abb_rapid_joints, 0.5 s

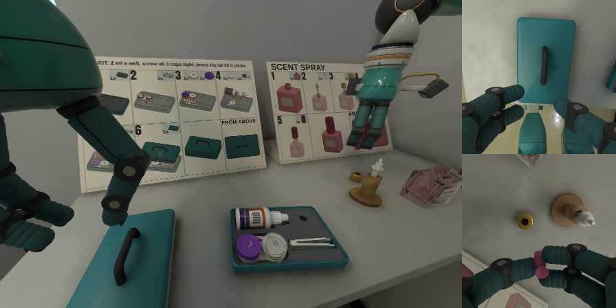R joints 72 89 -60 110 96 -80 -95, 426 -360 88, -5 5 -100, -68 73 7, 1, tips 0 -10 129, 12 10 131, -12 7 130. L joints 146 43 -125 132 -72 41 4, 316 76 117, 0 1 -100, -1 -100 -1, 30, tips 0 24 146, 12 -23 147, -12 -23 147. Torso joints 446. Base. Head -14 26. Camera 194 -23 218, 87 -22 -44, -25 -97 0
T_ROB_R: MoveAbsJ [71.9,89.4,-60.3,109.9,96.3,-80.3,-94.6], vmax, fine, tool0;
T_ROB_R: g_MoveTo 1.5;
T_ROB_R: Set_thumb [0.0,-10.2,129.1];
T_ROB_R: Set_index [11.5,10.1,130.6];
T_ROB_R: Set_middle [-11.5,6.7,129.6];
T_ROB_L: MoveAbsJ [146.3,43.5,-125.4,132.3,-71.8,41.0,4.0], vmax, fine, tool0;
T_ROB_L: g_MoveTo 29.6;
T_ROB_L: Set_thumb [0.0,23.8,145.6];
T_ROB_L: Set_index [11.5,-22.9,146.9];
T_ROB_L: Set_middle [-11.5,-22.9,146.7];
Set_torso [446.2];
Set_base [0.0,0.0,0.0];
Set_head [-14.2,25.8];

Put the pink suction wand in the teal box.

T_ROB_R: MoveAbsJ [76.7,82.1,-61.8,123.4,93.4,-83.2,-94.0], vmax, fine, tool0;
T_ROB_R: g_MoveTo 0.0;
T_ROB_R: Set_thumb [0.0,-8.2,127.9];
T_ROB_R: Set_index [11.5,6.9,129.1];
T_ROB_R: Set_middle [-11.5,7.3,129.5];
T_ROB_L: MoveAbsJ [146.4,43.5,-125.4,132.4,-71.8,41.0,4.0], vmax, fine, tool0;
T_ROB_L: g_MoveTo 30.0;
T_ROB_L: Set_thumb [0.0,23.3,145.5];
T_ROB_L: Set_index [11.5,-22.3,146.6];
T_ROB_L: Set_middle [-11.5,-22.4,146.6];
Set_head [-14.3,25.7];
